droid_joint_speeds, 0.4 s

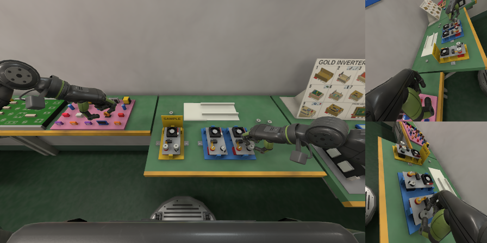R joints 98 93 -109 133 86 -46 -5, 339 -281 47, 0 0 -100, 72 70 0, 9, tips 17 30 107, 18 62 108, 7 45 62, -10 42 56, -22 41 51. L joints 81 79 -69 110 108 -68 -26, 420 303 149, 0 0 -100, -57 82 0, 15, tips 17 -26 106, 17 -68 108, 6 -44 74, -10 -40 66, -21 -39 60. Torso joints 337. Base. Head 0 50. Camera 97 0 497, 64 0 -77, 0 -100 0

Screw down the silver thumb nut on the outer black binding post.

[-0.09, -0.41, 0.13, -0.61, 1.27, -0.60, -2.23, 0.86, 0.000, -0.002, 0.000, 0.000, 0.003, 0.000, 0.000, -0.003, 0.013, 0.000, -0.003, 0.006, 0.000, 0.000, 0.000, 0.00, 0.00, 0.00, 0.00, 0.00, 0.00, 0.00, 0.84, 0.000, 0.000, 0.000, 0.000, 0.000, 0.000, 0.000, 0.000, 0.000, 0.000, 0.000, 0.000, 0.000, 0.000, 0.000, 0.000, 0.000, 0.000, 0.000, 0.00, 0.00]
